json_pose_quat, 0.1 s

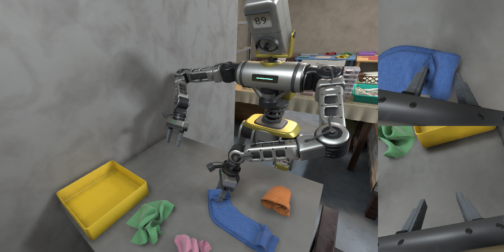R 436 -311 136, 50 4 -86, 7 -100 0, 60. L 483 7 22, 25 -23 -94, -78 -62 -6, 52. Base. Camera 943 330 637, -63 -63 -45, -68 73 -8
{"right": {"position": [0.436, -0.311, 0.136], "rotation": [0.009, -0.965, -0.034, -0.260], "gripper": 0.060}, "left": {"position": [0.483, 0.007, 0.022], "rotation": [0.049, 0.886, -0.431, 0.165], "gripper": 0.052}, "base": [0.000, 0.000, 0.000]}

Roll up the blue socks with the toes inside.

{"left": {"position": [0.483, 0.008, 0.022], "gripper": 0.049}}
